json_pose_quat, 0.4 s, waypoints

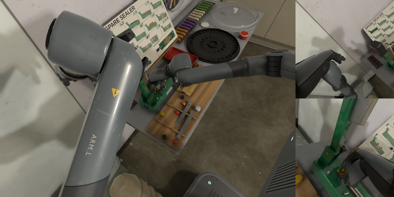R 639 -138 937, 5 4 -100, 91 41 6, 15, tips 17 24 124, 25 68 125, 6 44 75, -13 40 67. L 583 167 1312, 0 0 -100, -100 0 0, 96, tips 17 13 122, 29 -106 123, 6 -107 125, -18 -107 121. Base. Camera 268 260 1660, 41 -37 -83, -74 -67 -7
{"right": {"position": [0.639, -0.138, 0.937], "rotation": [0.009, 0.543, 0.839, 0.027], "gripper": 0.015, "thumb": [0.017, 0.024, 0.124], "index": [0.025, 0.068, 0.125], "middle": [0.006, 0.044, 0.075], "ring": [-0.013, 0.040, 0.067]}, "left": {"position": [0.583, 0.167, 1.312], "rotation": [0.000, -0.708, 0.707, -0.001], "gripper": 0.096, "thumb": [0.017, 0.013, 0.122], "index": [0.029, -0.106, 0.123], "middle": [0.006, -0.107, 0.125], "ring": [-0.018, -0.107, 0.121]}, "base": [0.000, 0.000, 0.000]}

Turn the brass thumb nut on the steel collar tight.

{"right": {"position": [0.640, -0.137, 0.938], "rotation": [0.005, 0.544, 0.839, 0.025], "gripper": 0.008, "thumb": [0.017, 0.029, 0.124], "index": [0.025, 0.063, 0.125]}, "base": [0.000, 0.000, 0.001]}
